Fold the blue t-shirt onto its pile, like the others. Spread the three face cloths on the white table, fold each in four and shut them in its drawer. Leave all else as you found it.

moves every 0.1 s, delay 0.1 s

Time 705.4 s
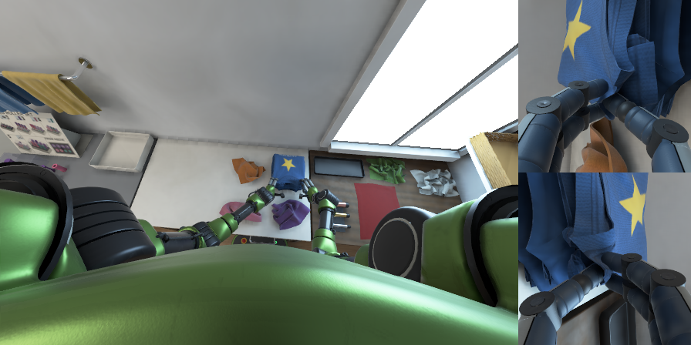C565 R563738344472548583502413550000t500492646i512505647m488507648e550651238 L521738345534548581498587450000t500507646i512495648m488496647e449652258 E503566

R501501498 L498502495
L499501496
L499500497
hold
hold
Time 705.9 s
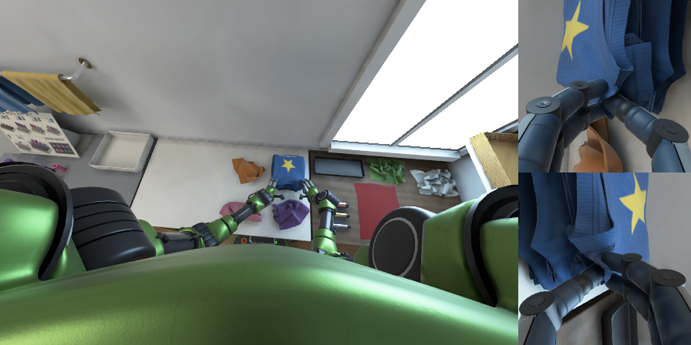C565 R563739343472548583502413550000t500492646i512505647m488507648e550651239 L521738344534548581498587450000t500507646i512495648m488496647e448652257 E503566

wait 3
Rt500521488i500487492m500483491 Lt500481488i500516491m500514492
Rt500504495i500500497m500498496 Lt500497496i500501496m500499497
Rt500491499i500511500m500510499 Lt500510499i500489498m500488499
Rt500488500i500512501m500512500 Lt500513500i500487499m500485500
Rt500487501i500513501m500512500 Lt500514501i500487501m500486501
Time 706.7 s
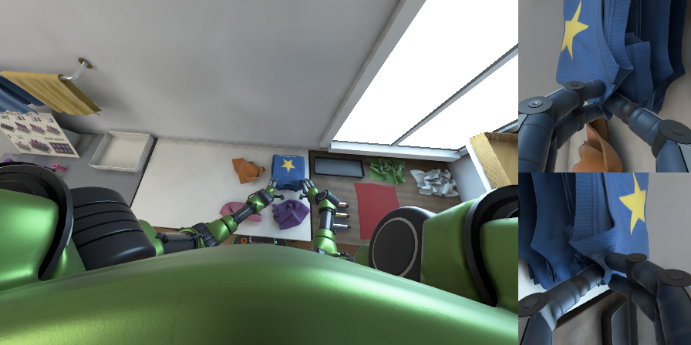C565 R563739343472548583502413550006t500488645i512511646m488511646e550651239 L521738344534548581498587450004t500511644i512490645m488491646e448652257 E503566

Rt500494500i500506500m500506500 Lt500506501i500494501m500493501
Rt500498500i500501500m500501500 Lm500498500
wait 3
R500499496 L499499497
R501499493t500501500 L498499493
R502499488 L496499489
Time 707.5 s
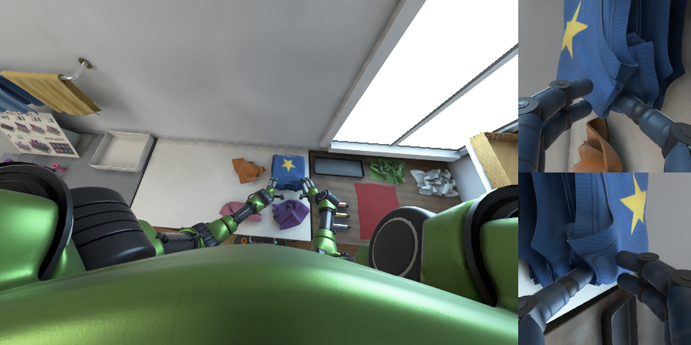C565 R563739343472548583502413550021t500480645i512518647m488518647e550651238 L521738344534548581498587450021t500519645i512481647m488481646e448652257 E503566

R503498485 L495498486
R503497483 L494496485
R504495484 L494495485
R504493486499501500500 L494494487499500500500
R504491487497501500500 L494493488497500500500
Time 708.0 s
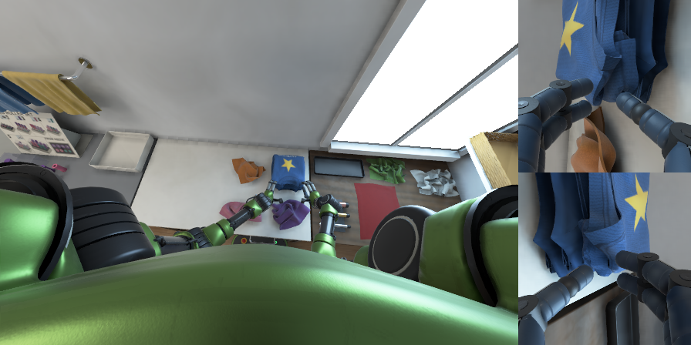C565 R565738337472548583502413550020t500481645i512518647m488518647e547651235 L519737338534548581498586450021t500520646i512481647m488481646e444652253 E503566

R504489489496500500500 L494490489496500500500
R504486490496500500500 L494488490496500500500
R504484491496500500500 L494485492497500500500
R504483492497500500500 L495484493497500500500
R503485494498500500500 L496486495497500500500
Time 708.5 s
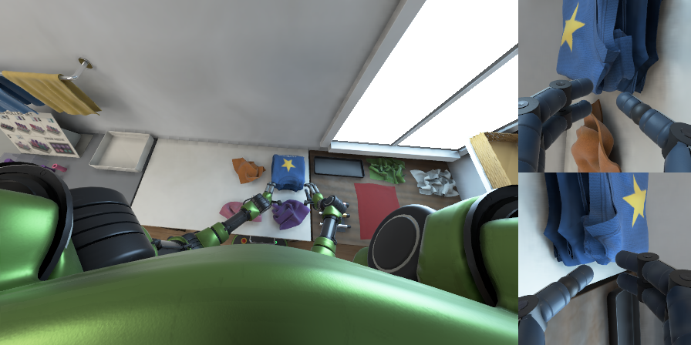C565 R567733332473552581502416555020t500481645i512518647m488518647e544650231 L516733333534552578498584445021t500520646i512481647m488481646e439652249 E503566

R502489496498500500500 L497489497
R501494498 L498494498
hold
hold
R500499500
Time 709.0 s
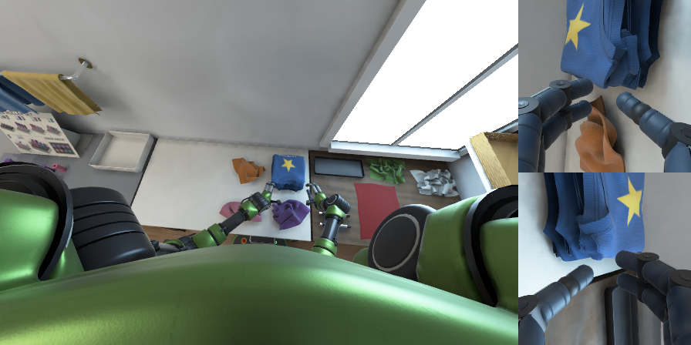C565 R568729331473555579502418557020t500481645i512518647m488518647e542649229 L515729332534554577498582443021t500520646i512481647m488481646e436651247 E503566

hold
hold
hold
hold
R500500500
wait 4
R500499499
Re499504499 L500499499e499504499
Re498508497 Le498508498
Re498512496 Le496512497
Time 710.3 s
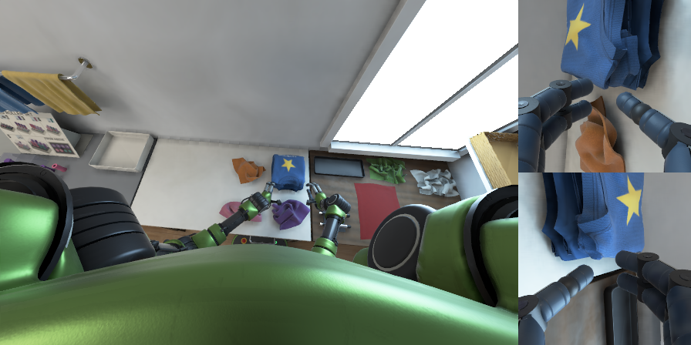C565 R568728331473554579502418557020t500481645i512518647m488518647e543649229 L515728332534554577498582443021t500520646i512481647m488481646e436651247 E503566

R499498499e497514495 Le496515496
Re497516495 Le496517496
Re497519495 L499498500e495519496
Re497521495 Le495521495
Re497522495 Le495523496
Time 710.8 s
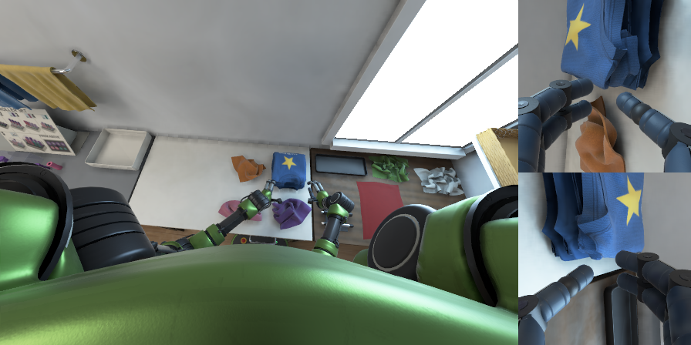C565 R568720331473555579502418557020t500481645i512518647m488518647e541648227 L515720332534554577498582443021t500520646i512481647m488481646e435650245 E503566

Re497523495 Le496524496
Re497523496 L500499499500500500500e496524497
Re498523496 L500500499e497524497
Re498523497 Le497524498
Re498524498 Le498524498
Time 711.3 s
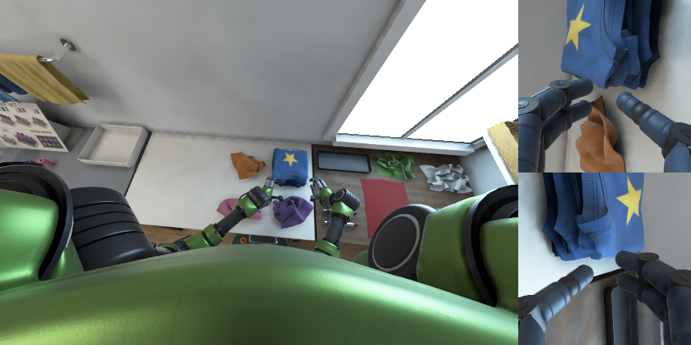C565 R568709331473555579502418557020t500481645i512518647m488518647e540647225 L515709332534555577497582443021t500520646i512481647m488481646e433650244 E503566

R500500500e499522498 Le498523498
Re499520499 Le499520499
Re499516499 L500500500e499517499
Re499513500 Le500513500
hold
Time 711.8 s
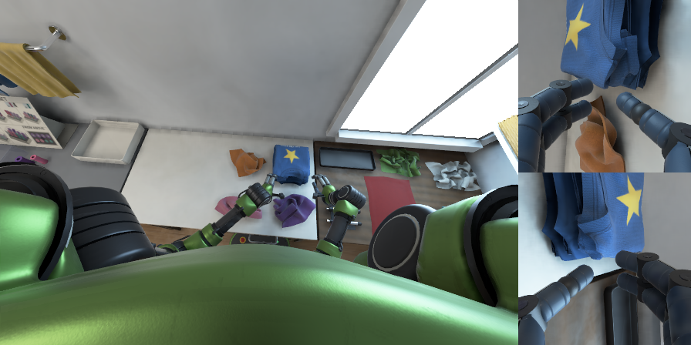C565 R568699331473555579502418557020t500481645i512518647m488518647e539647224 L515700332534555577497582443021t500520646i512481647m488481646e432650243 E503566

Re500507500 Le500507500
hold
hold
hold
hold
R499501506 L502500506
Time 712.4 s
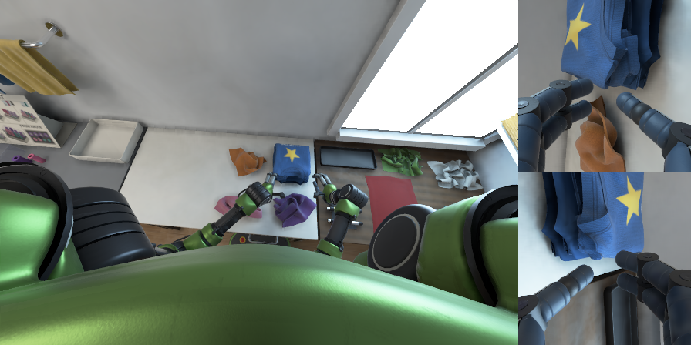C565 R568697331472555579502418557020t500481645i512518647m488518647e539648224 L515697332534555577497582443021t500520646i512481647m488481646e432651243 E503566

R498501514500499501500 L504500514500501499500
R496500526501498501500 L507501526
R494500535501498501500 L509501535501502499500
R493500543501498501500 L511500543501502498500
R493500547501498502500 L512500547501502498500
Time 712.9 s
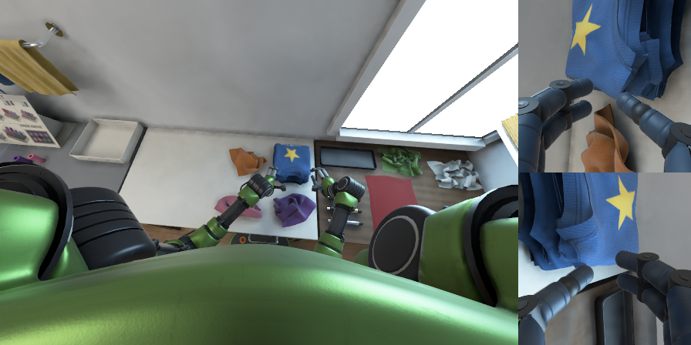C565 R567697341470554579502418557020t500481645i512518647m488518647e544650229 L518697342536554576497582443021t500520646i512481647m488481646e437652247 E503566

R493500549502497502500 L513500549501502498500
R492500549 L513500549502503499500
R492500548501497501500 L512500548501503498500
R492499548501498502500 L512500548501502498500
R492499548502497502500 L512500548501502498500
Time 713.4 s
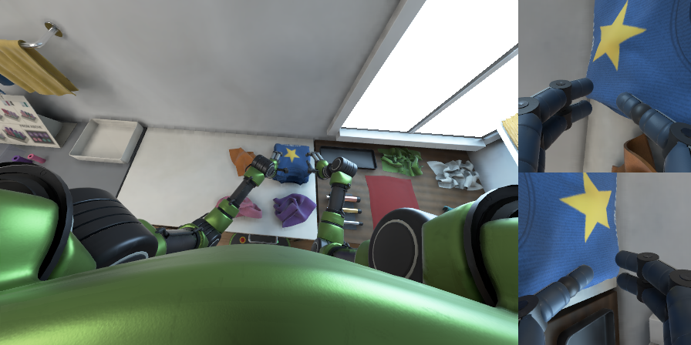C565 R563698364466551579502417555020t500481645i512518647m488518647e553652246 L524698365541551576498583445021t500520646i512481647m488481646e449651261 E503566

R492500548 L512500548501502499500
R493500546501498501500 L512499546501502498500
R493500542501498501500 L511499542501502498500
R494499533501498501500 L508499533501502499500
R495499523 L505500523
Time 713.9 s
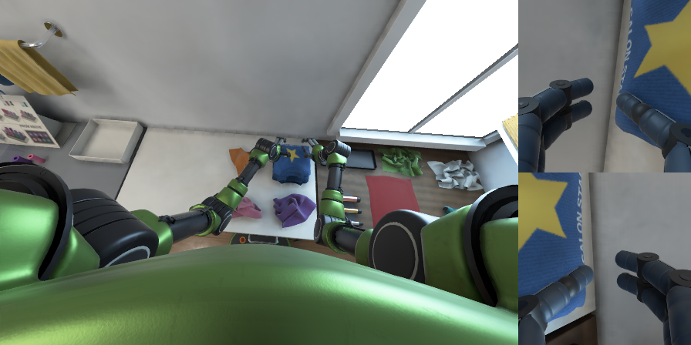C565 R560698385462549579502416554020t500481645i512518647m488518647e558650265 L530698386545549575498584446021t500520646i512481647m488481646e459647278 E503566

R497504512 L502504512501501500500
R499509504 L501509504
R499515499 L500515500
R499517499 L500518499
R499517499 L499518499
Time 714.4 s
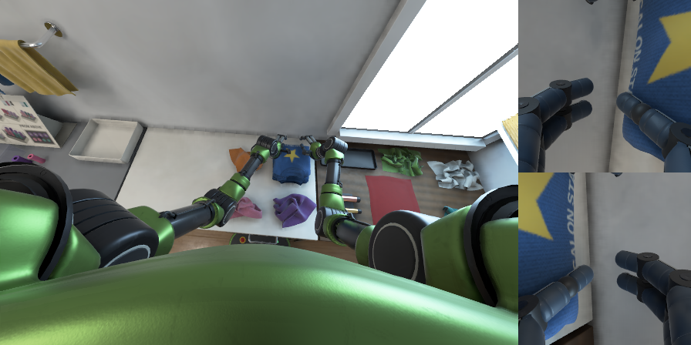C565 R559702389461548578502415553020t500481645i512518647m488518647e560648272 L531702391545548575498585447021t500520646i512481647m488481646e463644285 E503566

R499514499 L499514499
R500504499t500499500 L499504498
R500494499t500499501 L499495498t500501500
R500486499t500498501 L499488499
R499482499 L500483499t500502500
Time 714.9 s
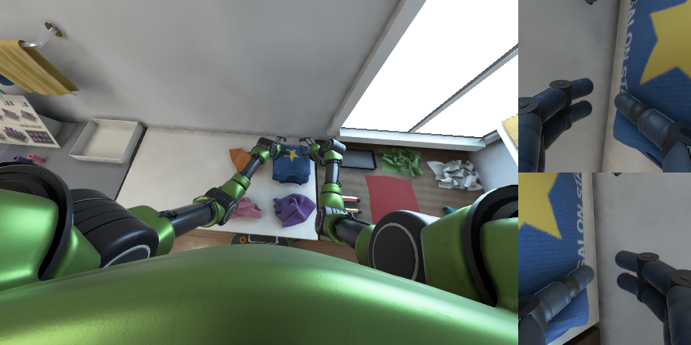C565 R559705390461549578502415553020t500481645i512518647m488518647e560648273 L531705391545548575498585447020t500518645i512481647m488481646e463643286 E503566

R499481499 L499481499t500502500
R499483499 L499482498t500501500
R499488499 L499488499
hold
hold
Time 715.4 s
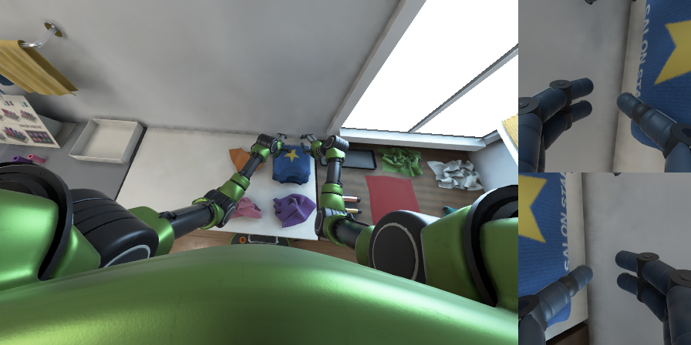C565 R559698389461549578502416553021t500480646i512518647m488518647e560648271 L531698390545548575498585447021t500520645i512481647m488481646e462644284 E503566

hold
hold
R500499491 L498499490
R500499481 L497499481
R500499468 L495499468
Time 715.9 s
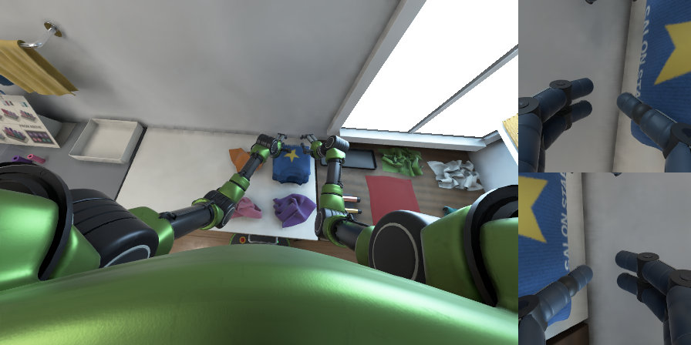C565 R559698388461549578502415553021t500480646i512518647m488518647e559649270 L531698389545548575498585447021t500520645i512481647m488481646e462644283 E503566

R500499460 L494499460
R501499455 L493500455
R501500454 L494500454
R501500454 L494500455
R500500456 L494500456
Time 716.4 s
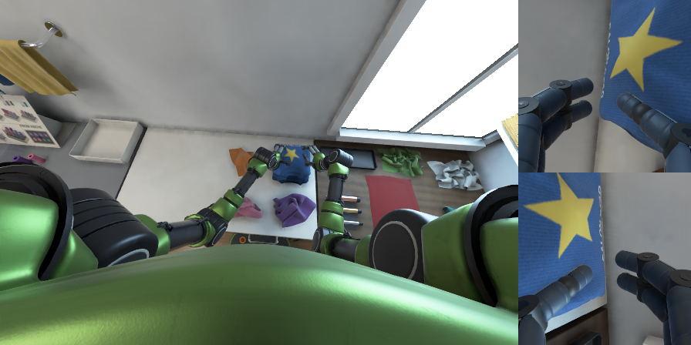C565 R560698370461549578502415553021t500480646i512518647m488518647e556652255 L529698371545548575498585447021t500520645i512481647m488481646e455650270 E503566

R500500462 L494500463
R500501471 L495501471
R500505483 L497505483
R500511492 L499511492
R500516498 L500516498
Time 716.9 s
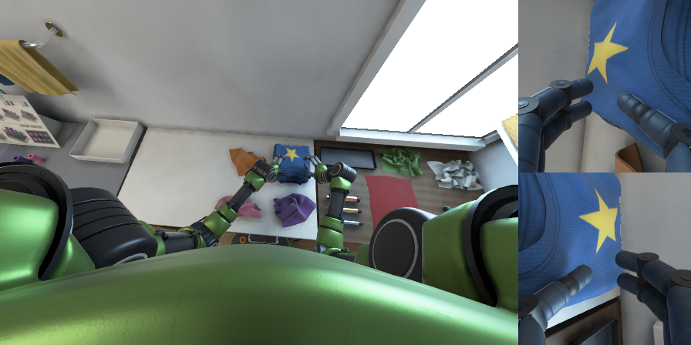C565 R560699357461548579502415553021t500480646i512518647m488518647e552652242 L527699358545548575498585447021t500520645i512481647m488481646e448652259 E503566

R500519499 L500519499
R500518499 L499518499
R499514498 L499514498
R499503498 L499503498t500499500
R499492497 L499492497
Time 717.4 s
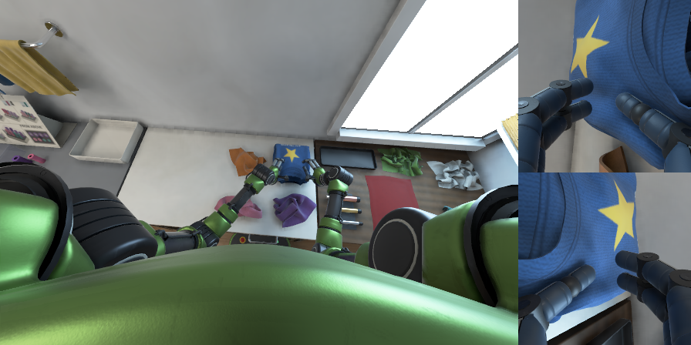C565 R560706356461548578502415553018t500484645i512518647m488518647e552652242 L527707358546548575498585447020t500519645i512481647m488481646e448652259 E503566

R499482496 L499482496t500501501
R500475495t500496501 L500474495t500502501
R500470494t500497500 L499469494
R499469494t500499500 L499469494
R499473495t500501500 L499473495
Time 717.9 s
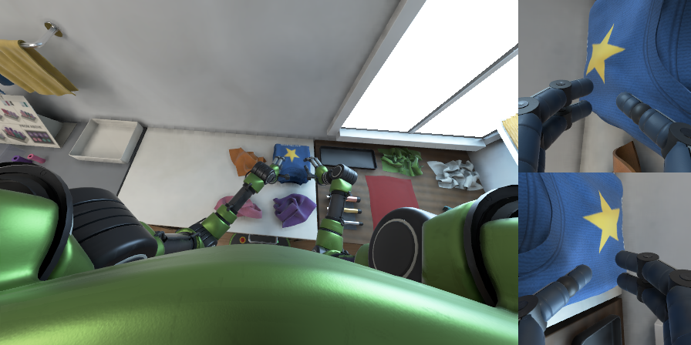C565 R560697354461549578502416553022t500479646i512518647m488518647e551652240 L527697355545548575498585447021t500520646i512481647m488481646e447652257 E503566

R499478496 L500478496
R500487497 L500487498
L500494499
R500498499
hold
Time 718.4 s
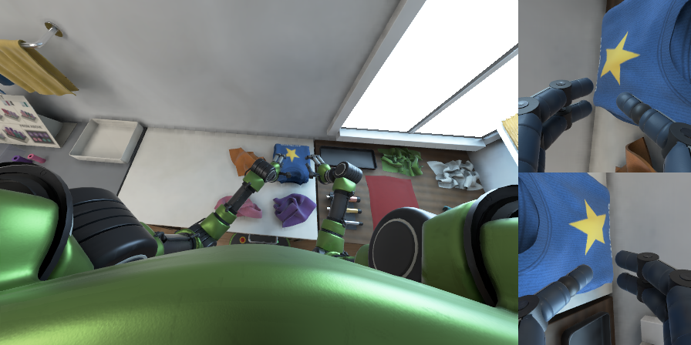C565 R560690353461549578502416553021t500480646i512518647m488518647e550651239 L527690355545548575498585447021t500520646i512481647m488481646e446652256 E503566

hold
B496499499
B485495497
B471490495
B459485493
B451483491
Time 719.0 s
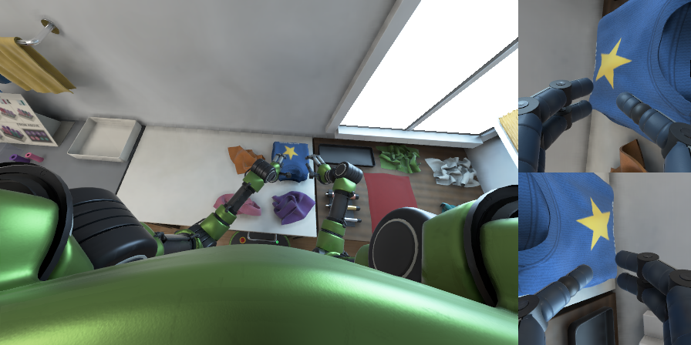C566 R561691351461549578502416554021t500480646i512518647m488518647e551651235 L527691353546548575498584447021t500520646i512481647m488481646e447652252 E503566

R501498496501500501500 B449483491
R500500500 B455485492
B466488493
B479493496
hold
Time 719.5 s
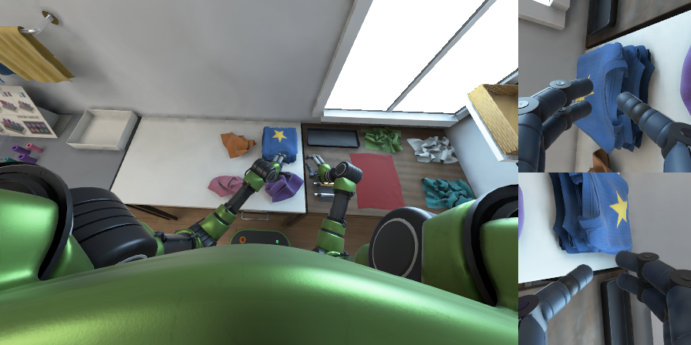C565 R560690355461547579503415552021t500480646i512518647m488518647e549652242 L526690356545548575498585448021t500520646i512481647m488481646e445652259 E503566

hold
hold
hold
hold
hold
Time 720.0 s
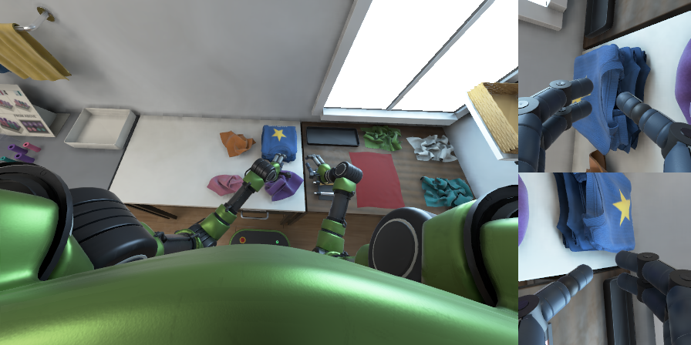C565 R560690353461548578503415553021t500480646i512518647m488518647e551651237 L527690354546548575498585447021t500520646i512481647m488481646e447652255 E503566

hold
hold
hold
hold
hold
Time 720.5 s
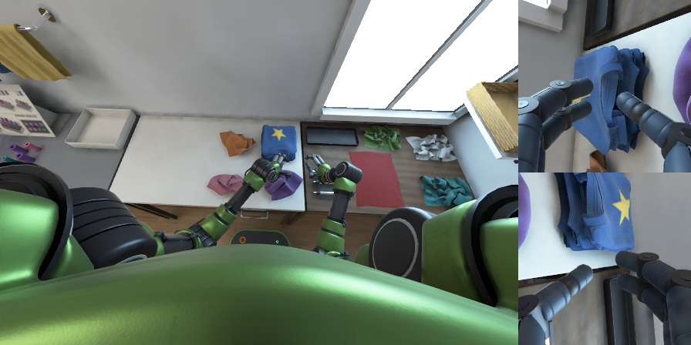C565 R560690353461548579503415553021t500480646i512518647m488518647e550651239 L527690355545548575498585447021t500520646i512481647m488481646e446652256 E503566

hold
R499499498499501500500t500494500i500506500m500506500 L499500498499499500500t500506499i500494500m500494500
R499500499498503501500t500485500i500515500m500515500 L498500499498497499500t500515499i500485500m500485500
R499501499496505502500t500479500i500521500m500521500 L497501499496495498500t500520500i500479500m500479500
R499501498495507502500 L496501499495493498500i500484500m500484500
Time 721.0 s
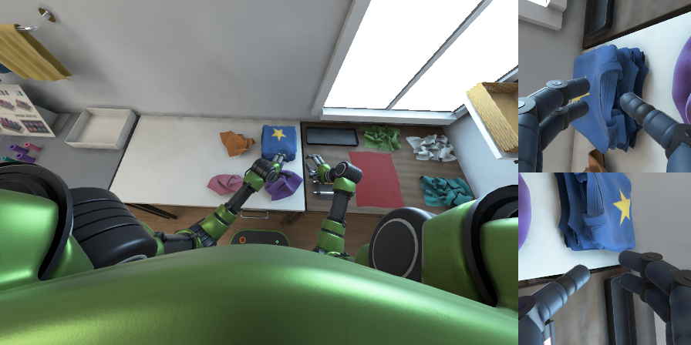C565 R560690353462549579504416554032t500474646i512524647m488524647e550651239 L527690355545549575499584446033t500526645i512476647m488476646e446652256 E503566

R498501497494509503500 L495501498494491498500t500509500
R498501496493510503500 L494501497492490497500
R498502496491512504500 L493502496491488497500
R498502495490514505500 L492502497490486496500
R498503496489515505500 L491503497489485496500
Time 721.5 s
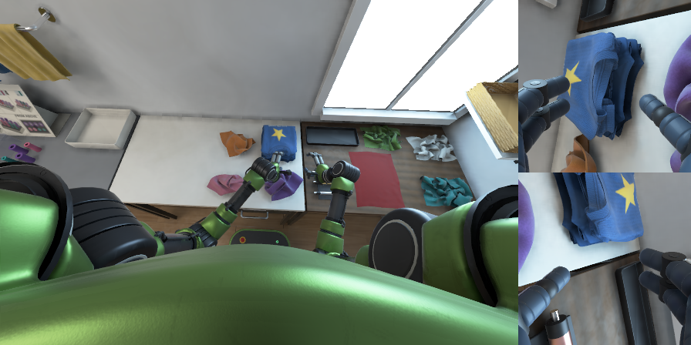C565 R560691352471555578516422561064t500459646i512540647m488540647e550651238 L524691354536555575510578438064t500541646i512460647m488460646e447652257 E503566

R498503496489515505500 L491503497488484496500
R498503496488516505500 L490503497488484496500
R497503495488516505500 L490503497488484496500
R498502495488516505500 L490503497488484496500
R498502496489515506500 L491503497488484495500
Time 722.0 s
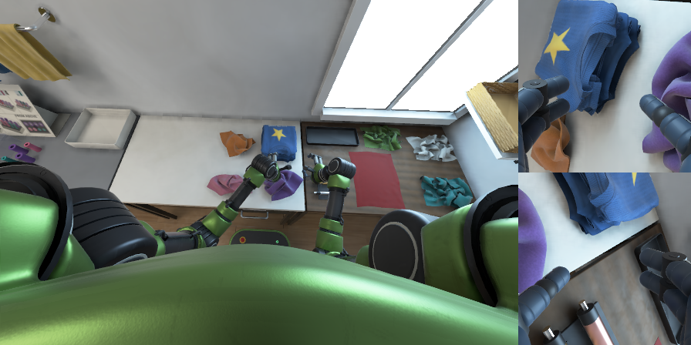C565 R559693350485567572538436567064t500459646i512540647m488540647e551651239 L520693353521567571531564430064t500542645i512460647m488460646e448652258 E503566

R498503496489515506500 L491503498488484495500
R498503496488516506500 L491503498488484495500
R498503496488516505500 L491503498488484496500
R498503496488516505500 L490503497488484496500
R498503496488516505500 L490502497488484496500
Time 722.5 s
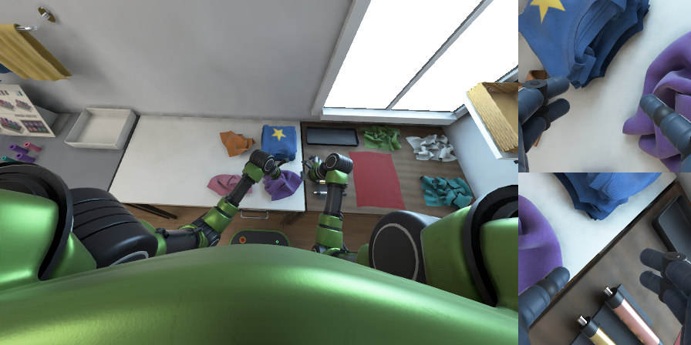C565 R559695349495579561560453565064t500459646i512540647m488540647e552652242 L515695352510579561554547430064t500542645i512460647m488460646e449651261 E503566

R498503497489516505500 L490502497488484495500
R498503496489516505500 L490503498488484496500
R498503496488516506500 L490503498488484496500
R498503496488516506500 L490503498488484496500
R499503497488515505500 L490503497488484495500
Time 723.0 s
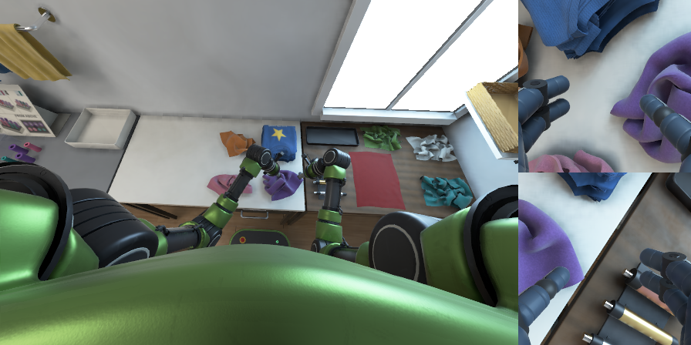C565 R559697347502589546578470554064t500459646i512540647m488540647e553652247 L511697351502589546573530439064t500542645i512460647m488460646e450651264 E503566

R498503496489515505500 L490503498488484495500
R499503497489516505500 L490503498488484496500
R499503496489516505500 L491503498488485496500
R499503497489515505500 L491504498489485496500
R499503497490514505500 L491503498490486496500
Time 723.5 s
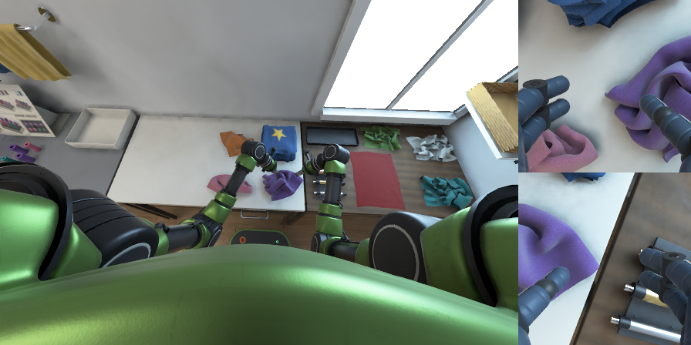C565 R558699345504596528592486537064t500459646i512540647m488540647e555652252 L507699349499596528588514455064t500542645i512460647m488460646e451651266 E503566

R499502497491512504500 L492502498491488497500
R499502497493510504500 L493502498492490497500
R499501498494508503500 L494502498493492498500
R499501498495506502500 L495501498495494498500
R500501498497505501500 L497500499497495499500
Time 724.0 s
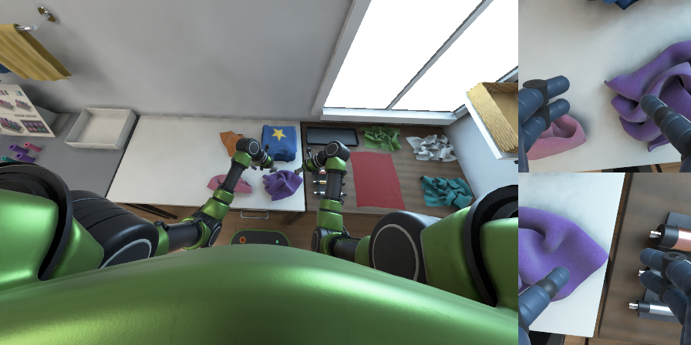C565 R558700344501599514598496521064t500459646i512540647m488540647e555651256 L503700348500599514596504471064t500542645i512460647m488460646e450650268 E503566

R500500498498503501500 L498500499
hold
hold
hold
R499497500 L500497499
R499490500e500491501 L500490499e500491501
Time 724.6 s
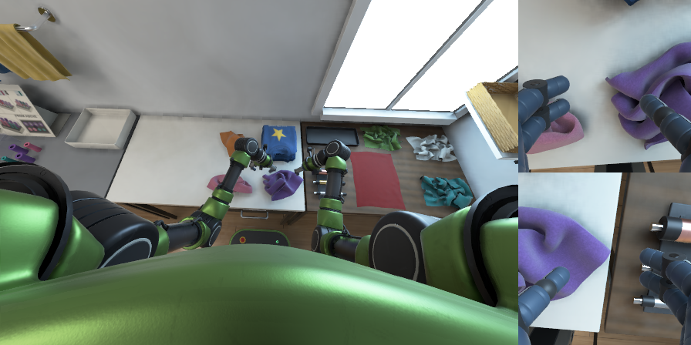C565 R558701343500599510599498516064t500459646i512540647m488540647e556651256 L502701348500599511597503475064t500542645i512460647m488460646e450650268 E503566

R499481499e500482500 L500482499e500482501
R500475499e500475500 L500475499e500475501
R500474499e500474500 L499474499e500474501
R500478499e500477501 L499478499e500476501
R500486499e500485500 L499486499e500484501
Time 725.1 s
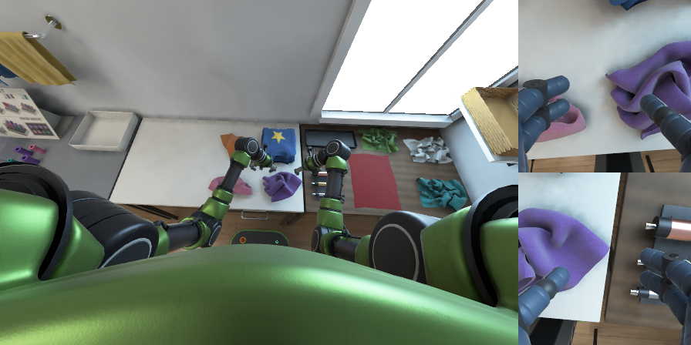C565 R558700343500599510599498516064t500459646i512540647m488540647e556651256 L503700348500599511597503475064t500542645i512460647m488460646e450650268 E503566

hold
hold
hold
R498502499500498500500t500505500i500495500m500495500 L500502499499501499500t500494500i500506500m500506500
R497506499499496500500 L501506499499503499500t500495500i500503500m500503500
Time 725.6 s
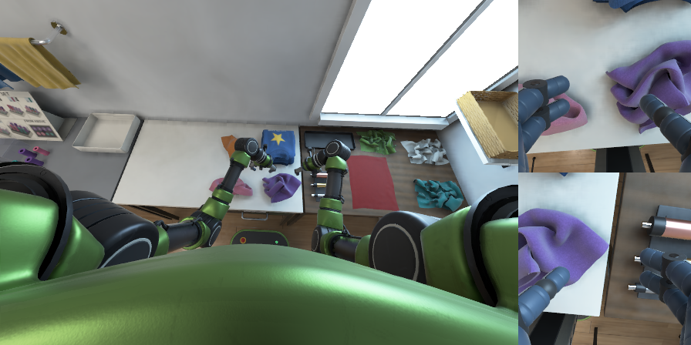C565 R558701343500599510599498517064t500459646i512540647m488540647e556651256 L502701348500599511597503475064t500542645i512460647m488460646e450650268 E503566

R496512500499493500500t500505500i500495500m500495500 L502512499498505499500t500493499i500506499m500506499
R495516500498490500500i500498500m500498500 L503517499497507500500t500497500i500503500m500503500
R494520500497487500500t500510498i500492499m500492499 L504520499497509499500t500495500i500505500m500505500
R493522500497485500500t500504499i500497500m500497500 L504523498496511499500t500495501i500505501m500504501
R494524499496484499500t500510498i500492499m500492499 L504524498496511499500t500496500i500505500m500505500
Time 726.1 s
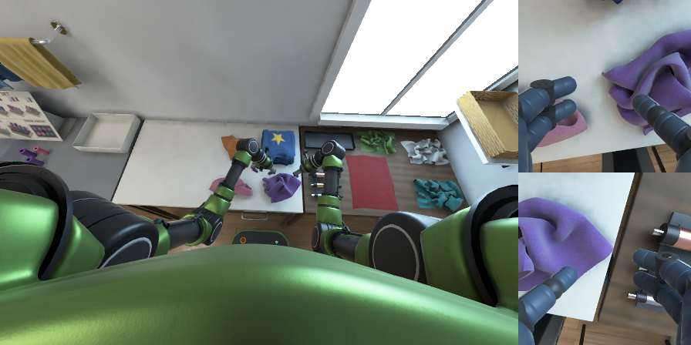C565 R556708343499600507595499531047t500468645i512532646m488532646e556651259 L504708348502600507594500465049t500533645i512467646m488467646e451650271 E503566

R494524500497484499500t500497500i500502500m500502500 L504524498496511499500t500493498i500505499m500505499
R495524500496485500500t500496501 L503523498496511499500t500484495i500512497m500512497
R495523500497485500500 L502523499496511499500t500500501i500501500m500501500
R496523499497485500500 L502523499496511499500t500505502i500497501
R497522499497486500500 L502523499496510499500m500495502
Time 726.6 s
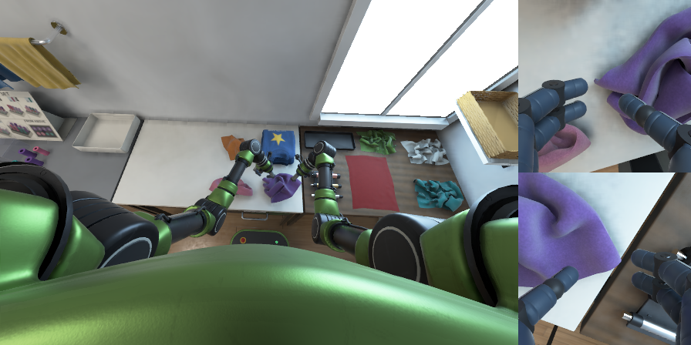C565 R554719344498600501585501553049t500467645i512532646m488533646e557650267 L506719347504600499586496449031t500524644i512475646m488475645e454648278 E503566

R498522499497489501500 L501522499497508498500
R498521500498491502500 L501521498499505498500
R499520499498493502500 L500520498499504498500t500501500
R499517498498494502500 L500517499
R499513498499495502500 L500513499499502499500
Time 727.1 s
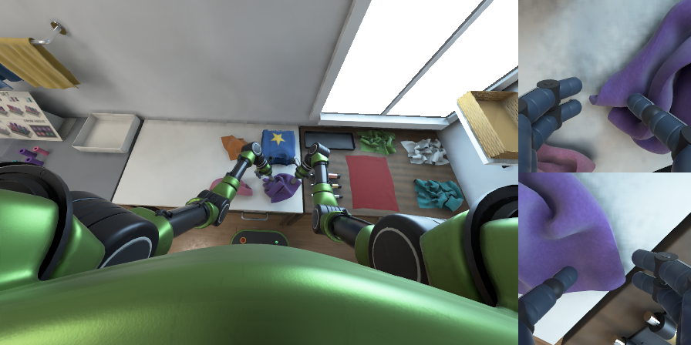C565 R553729343496600497575505566049t500466646i512533646m488533646e557648274 L506729347506600495580492441041t500529645i512471646m488471647e457645285 E503566

R499509499 L500509499
R500505499 L500504499500501499500
R500502499500499500500
hold
hold
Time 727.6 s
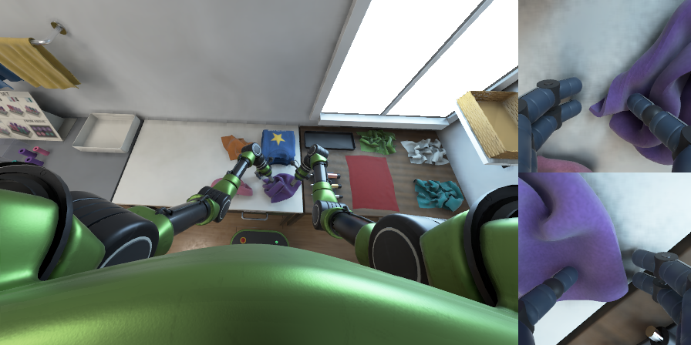C565 R553733343495600496572507569049t500466646i512533646m488533646e558647278 L507732347507600494579491439041t500530645i512471646m488471647e458644288 E503566

hold
R500498500t500505500i500496500m500496500 Lt500495500i500505500m500505500
L499501499
R500498500t500505500i500496500m500496500 Li500505500m500505500
R500498500t500505500i500496500m500496500 L499502499t500495500i500505500m500505500
Rt500505500i500496500m500496500 Li500505500m500505500
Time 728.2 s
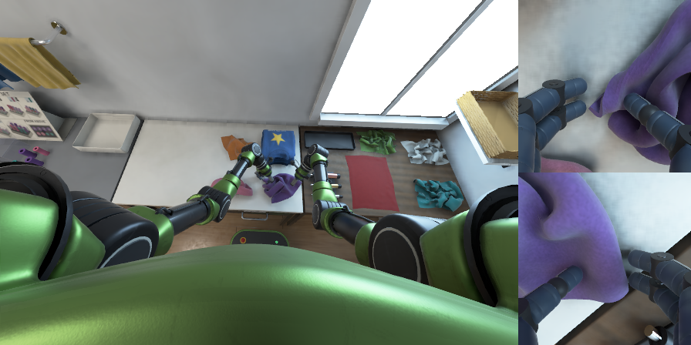C565 R553733343495600496572507569041t500471646i512529646m488529646e558646278 L507732347508600494579490439033t500526645i512476646m488476647e458644288 E503566

Rt500505500i500496500m500496500 Lt500495500i500505500m500505500
Rt500505500i500496500m500496500 Lt500495500i500505500m500505500
Rt500505500i500496500m500496500 Li500505500m500505500
Rt500505500i500496501m500496501 Lt500498500i500505500m500506500
Rt500505500i500496501m500496501 Lt500501500i500505500m500506500
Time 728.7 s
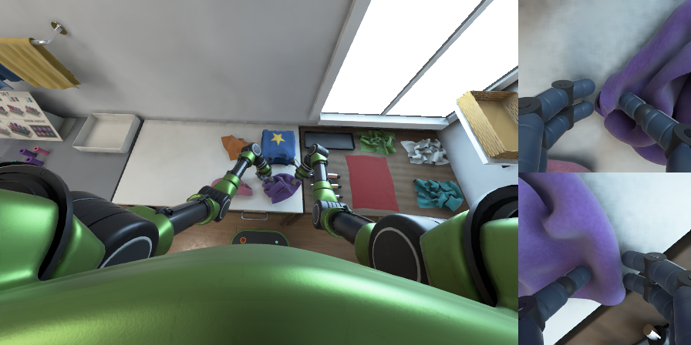C565 R553732344495600496572507569027t500479646i512523646m488523646e558646278 L507732347508600494579490439021t500522645i512484647m488484647e458644288 E503566

Rt500505500i500496500m500495500 Li500505500m500506500
Rt500505500i500494500m500494500 Li500505500m500506500
Rt500505500i500494500m500494500 Li500505500m500506499
Rt500506500i500494500m500494500 Li500505500m500506499
Rt500506500i500494500m500494500 Li500505500m500506500
